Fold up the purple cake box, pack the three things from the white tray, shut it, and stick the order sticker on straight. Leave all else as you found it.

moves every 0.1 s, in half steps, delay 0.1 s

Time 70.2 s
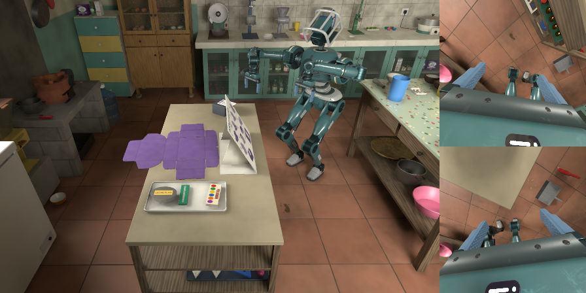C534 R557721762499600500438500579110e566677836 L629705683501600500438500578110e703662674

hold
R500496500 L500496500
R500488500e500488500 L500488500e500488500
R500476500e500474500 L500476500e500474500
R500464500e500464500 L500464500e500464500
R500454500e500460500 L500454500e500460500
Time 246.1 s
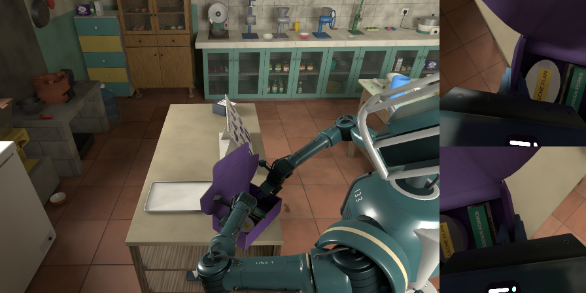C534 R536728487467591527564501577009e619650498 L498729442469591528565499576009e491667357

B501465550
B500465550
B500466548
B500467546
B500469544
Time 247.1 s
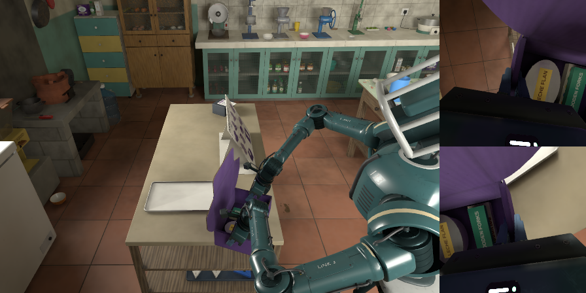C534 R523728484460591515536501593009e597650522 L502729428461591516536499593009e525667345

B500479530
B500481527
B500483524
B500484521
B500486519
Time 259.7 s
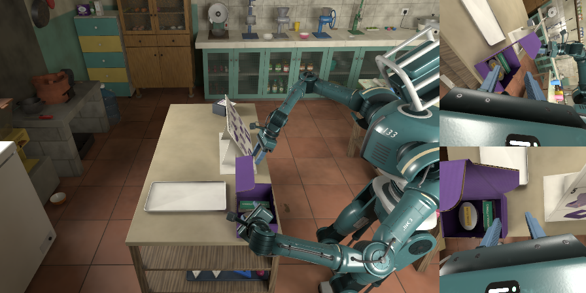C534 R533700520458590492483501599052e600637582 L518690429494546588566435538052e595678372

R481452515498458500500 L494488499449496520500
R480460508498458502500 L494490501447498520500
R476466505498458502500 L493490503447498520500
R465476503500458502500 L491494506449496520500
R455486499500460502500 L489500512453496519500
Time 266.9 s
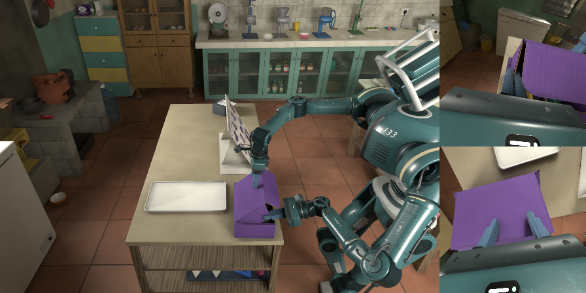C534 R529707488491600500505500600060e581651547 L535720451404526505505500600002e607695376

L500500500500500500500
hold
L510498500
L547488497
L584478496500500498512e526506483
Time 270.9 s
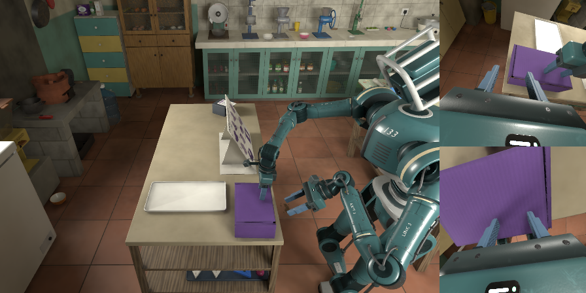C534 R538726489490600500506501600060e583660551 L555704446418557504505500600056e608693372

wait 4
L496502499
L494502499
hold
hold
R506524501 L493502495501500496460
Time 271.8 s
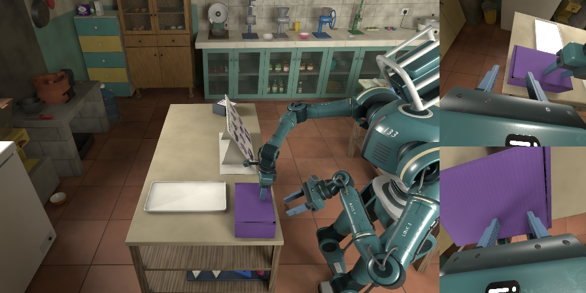C534 R538726489490600500506501600060e583660551 L554704446418557504505500600056e608693372

R506500499 L465504471504506480460
R505470503502498498500 L436504442509512465460
R500432520507494504500 L425498426513514458460
R498410542515490507470e499440526 L427494424513514456465
R498428569524482511500 L429494429513512456500
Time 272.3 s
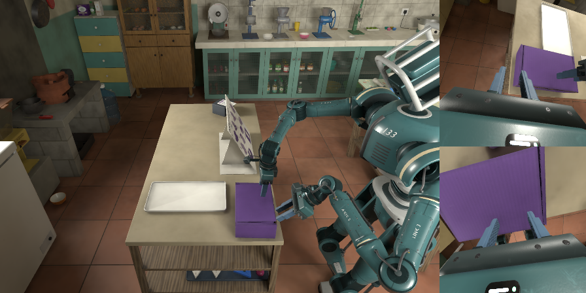C534 R539719491490599503504498600060e583657553 L543705435433573513512493599026e609683362

R498452593532478515500 L427494428515512458500
R499472606534476515500 L429494429515514458500
R499482606532478513500 L432492431513514458500
R499490596526482511500 L437492438512512462500
R500496584519486508500e529484549 L446494444509512467500
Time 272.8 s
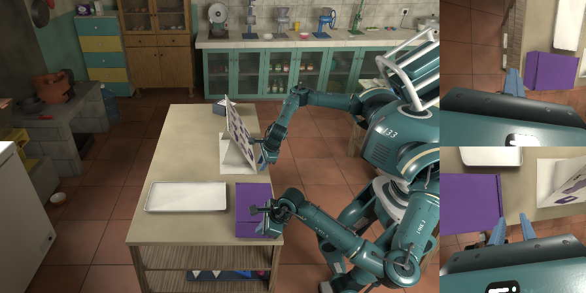C534 R539706515475593526487471595030e588646567 L523703415470591529517475595000e601672361

R502498584515488507500e533486549 L451496447508510471500
R502500594513492505500e544490556 L456496454507508475500
R504504605511494504500e553498564 L466498465504506480500
R505506609507496504500e561500563 L483500482500502490500
R505510609505496503500e564502560
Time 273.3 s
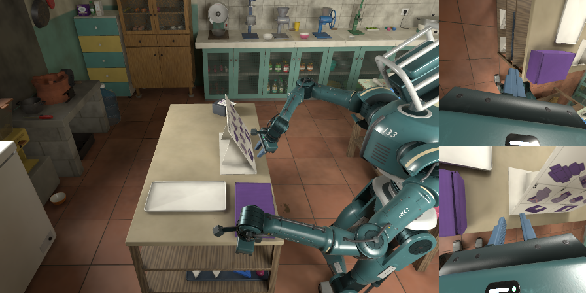C534 R539705541466587536480456588030e599643582 L510701403497592539518462591000e586662376

R505510609507494504500e567500554
R504510611509492504500e564502547
R502512611513490505500e563504541
R503512607517488507500e561504533
R503510609520486510500
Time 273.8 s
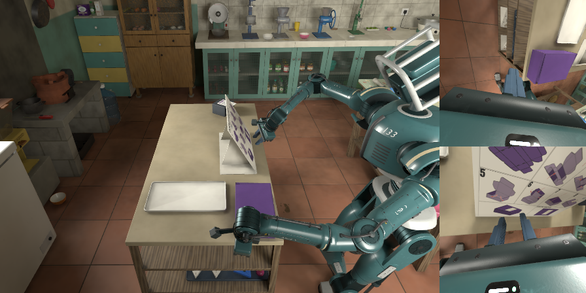C534 R540708568461583539476450583030e617644596 L510701402498592538517463591000e585661377

R503508609522486511500
R502510611524484511500
R500510610524482511500
R501508608524482513500
R501506608526482513500
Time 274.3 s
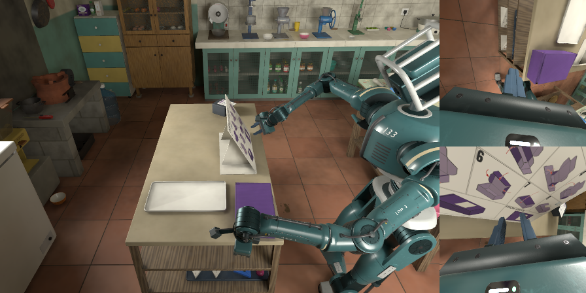C534 R541711601446568549471430565030e633646603 L510701402498592538517463591000e585661377

R501508608526480513500
R500508610528480514500
R500506610530480514500
R500506600528480514500
R500504580520484512500
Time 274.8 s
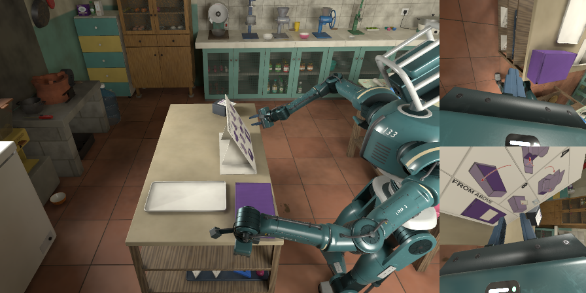C534 R541713631430547553471413539030e644648605 L510701402498592538517463591000e585661377

R500502551513490509500
R499500524507494504500
hold
R500500500
hold
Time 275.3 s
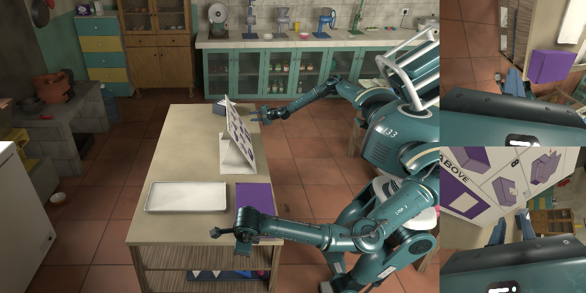C534 R541714643422537551473407526030e644650605 L510701402498592538517463591000e585661377

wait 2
L502500498
hold
L502498500
hold
L500500500
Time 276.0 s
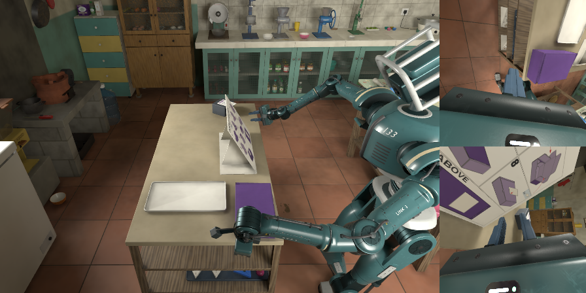C534 R541714643422537551473407526030e644650605 L510701402498592538517463591000e585662376

hold
B500499500
B500496501
B499492502
B498488503
B498485503
B498481504
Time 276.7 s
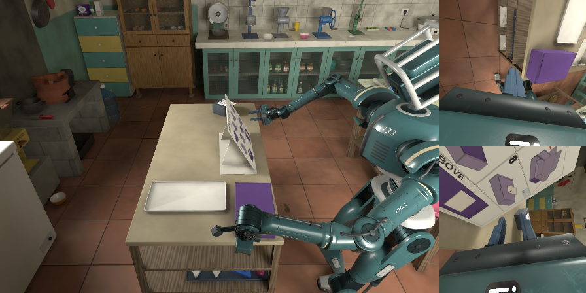C534 R541714646422537551473407525030e644650608 L511701404498592538516463591000e586662379

B498477505
B497474506
B497472507
B497470507
B496468507
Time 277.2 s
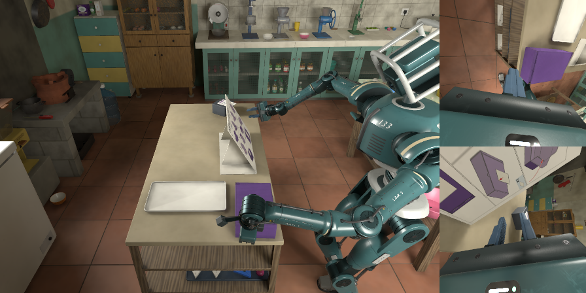C534 R539714656421537549472407525030e643650620 L514701414497592538515463592000e590662390

B496466508
B496464509
B496463509
B496462508
B496461508
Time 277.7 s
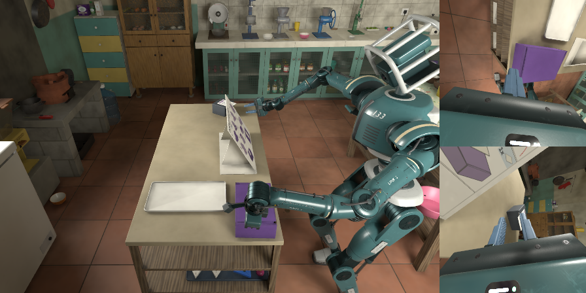C534 R537714671420537547471407524030e641650639 L519701428496592538512463592000e595662407

B496462509
B496463509
B496463508
B496464508
B496466508
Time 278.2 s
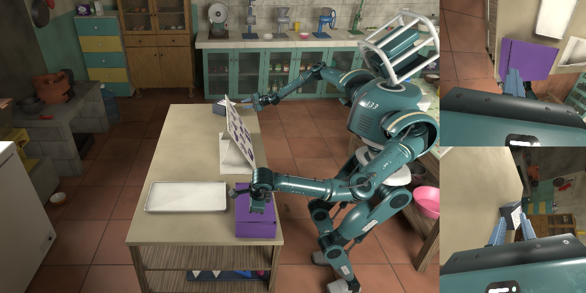C534 R533713686418537544471407523030e639650659 L523701442495592538509463592000e601662425

B496468507
B497471507
B497473506
B497476506
B497478505
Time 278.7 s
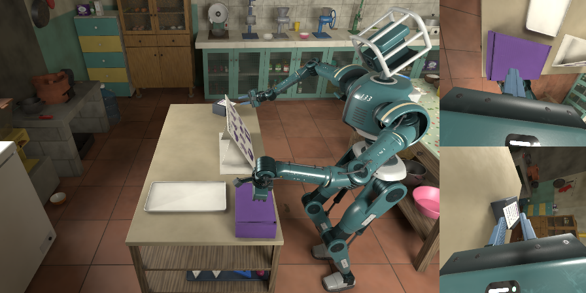C534 R530714701417537542470407522030e636650675 L527701457494592538506463593000e604662440

B498482504
B499485503
B499489503
B499493502
hold
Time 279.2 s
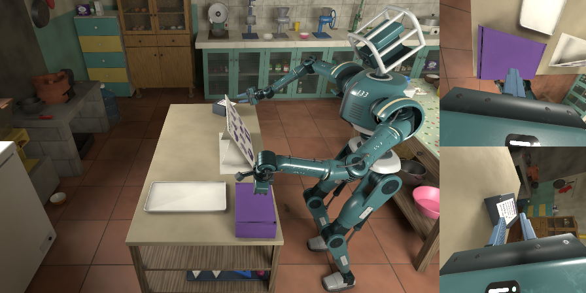C534 R528714708416537540470407522030e634650684 L528701465493592537505463593000e606662449

hold
hold
hold
hold
R497526504503500505500
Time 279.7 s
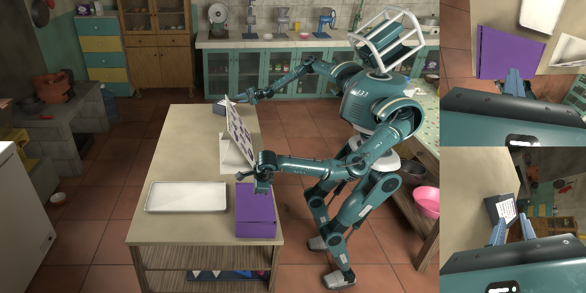C534 R528714708416537540470407522030e634650684 L529701465493592538505463593000e606662450

R493552507506500509500
R486566509508498512500
R483560513508498512496
R472540519506500509500
R460522529503500505500
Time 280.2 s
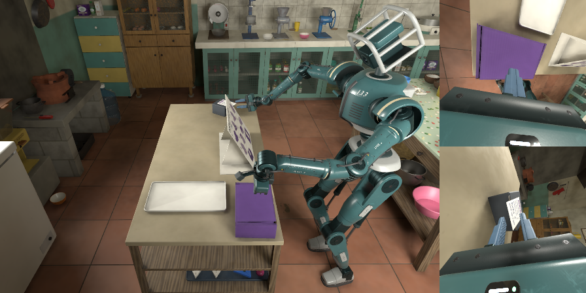C534 R525726711413528541477404517028e626659680 L529701465493592537505463593000e606662450

R462510527
R473502521
R485498513
R495498505
hold
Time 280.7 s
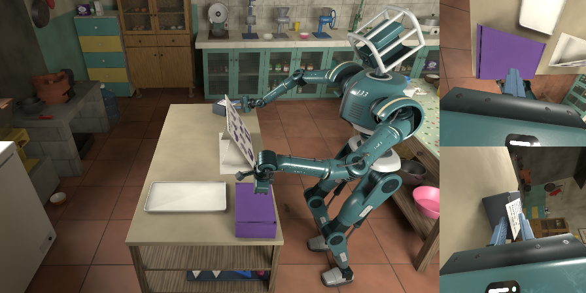C534 R517729717413526542479403515026e617666674 L529701465493592537505463593000e607662450

R500500500500500500474
hold
hold
hold
hold
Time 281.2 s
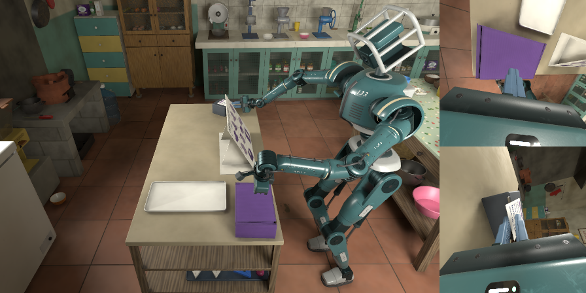C534 R517729717413526542479403515007e617666674 L529701465493592538505463593000e607662450

hold
R500506498
R500496500
R500482500
R495460503
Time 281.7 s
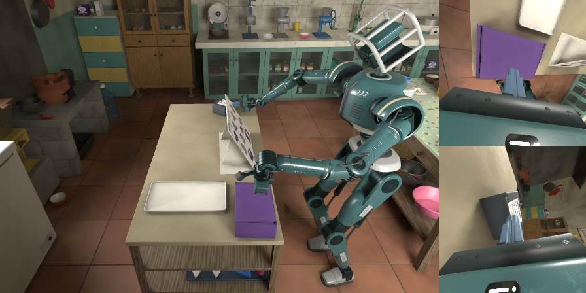C534 R516728717413525542479403515000e618665674 L529701465493592538505463593000e606662450

R497446504
R509426498e537446530 L503500507
R526416491500496500500e558438538 L503500515
R555430478500494500500 L505500515500498500500
R578452465500492500500 L505500515
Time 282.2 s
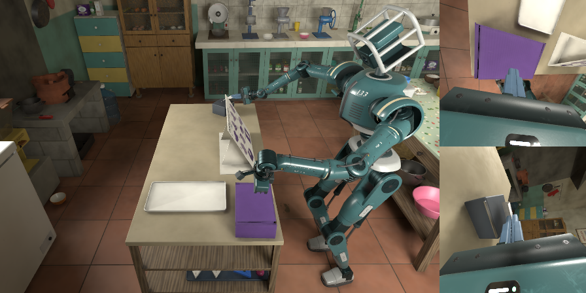C534 R519711716412526541479403515000e626654681 L529701467493592538505463593000e607662449

R590472457500492500500 L505500517
R593488453500492500500 L505500517500498500500
R593500451500490502500 L505500517
R594506449500490502500 L505500515
R587508442500490500500e569480502 L505500515
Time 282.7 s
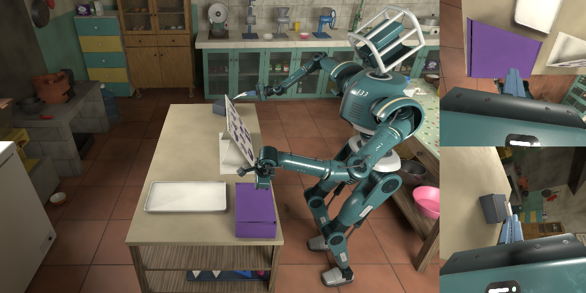C534 R543704705410526534478403514000e651644688 L530701471492592537503463593000e608664449

R583510433500490500500e562486498 L505502517500498500500
R573510423500490500500 L505502517
R562510415500488500500 L505500517
R549510408500488500500 L503500517
R538510400500490500500 L503500517500498500500
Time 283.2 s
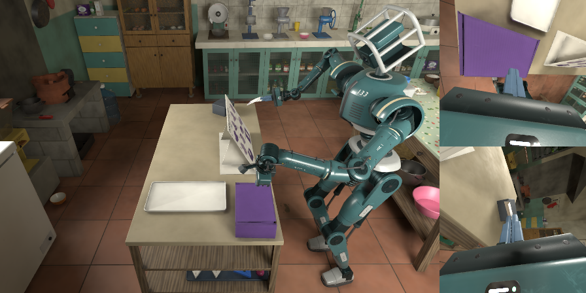C534 R564706685407526526476404511000e666640687 L532701476492593537502463593000e609666448

R527510395500490500500 L505500517
R517508393500490500500 L505500517
R507508395500490500500 L505500517
R498508396500490500500 L505500517500498500500
R495508393500490500500 L503500517
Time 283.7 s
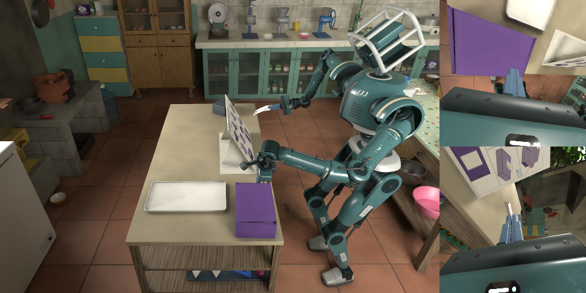C534 R570708657405526517476403509000e658642688 L533701480491593537501463593000e610667448

R495506393500492500500 L503502515
R493504393500492500500 L505502517
R493504391500492500500 L505500517500498498500
R495504393500492502500 L505500515
R495504393500492500500 L505500515
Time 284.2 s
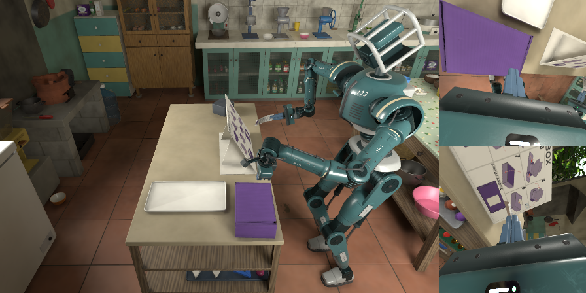C534 R569710628404526510475403507000e634655684 L534701485491593537500463593000e610668449

R495502393500492500500e406556440 L505500517
R495500393500490500500 L505500517500498500500
R495500391500490500500 L505500517
R497500393500492500500 L505500515
R497500391500492500500e436548412 L505500517
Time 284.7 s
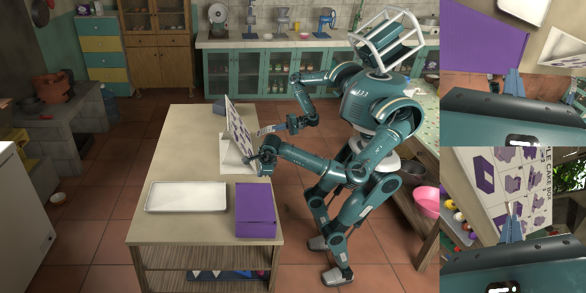C534 R568710598403526502475403505000e611671667 L535701490491593537498463593000e610670449

R497498393500492500500e443538409 L503502515502498500500
R497496393500490500500e455534409 L503502515
R497498391500490500500e464532407 L505500517
R495498395500492500500e469526408 L505498517
R491496394500492500500e473520409 L505500517500498500500
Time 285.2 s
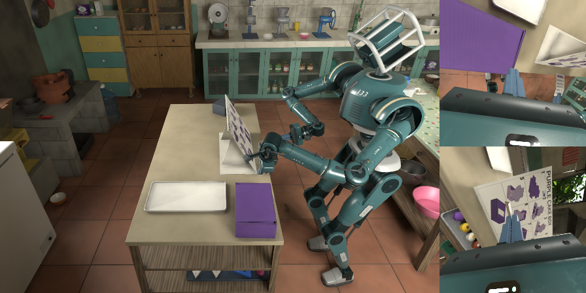C534 R567710572403525495474403503000e596682642 L536701494490592537498462593000e610671450

R484496397500490500500e480512416 L505500517
R476496395498490500500e483506421 L505500517
R467498400498490500500e486500426 L505500517
R458498404500488500500e487494434 L505500517500498500500
R444498413500488500500e487486444 L503500517
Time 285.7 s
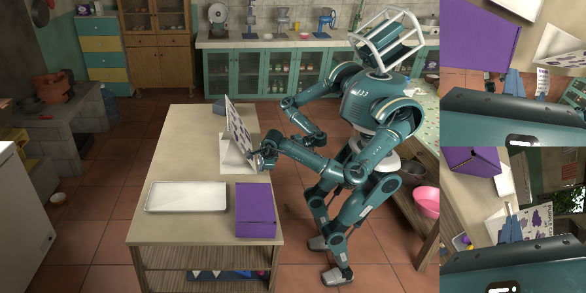C534 R562709543404525487474403502000e591685618 L538701498490592537497462593000e610672451

R434498424500490500500 L503500515
R438498445500492500500 L504500513
R452498466498494500500 L504500509
R472500486 L501500504
R491500496500498500500 L500500502
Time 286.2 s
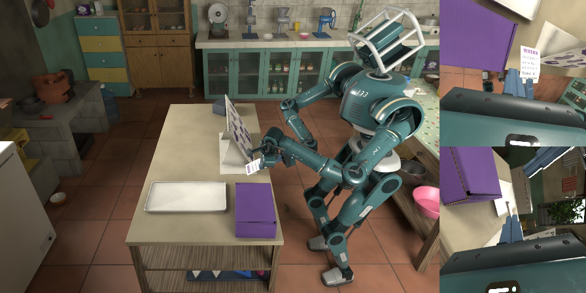C534 R546709522405525480474403499000e589682606 L539701503490592537496462593000e609673452

hold
hold
hold
hold
B500501500
B501505499
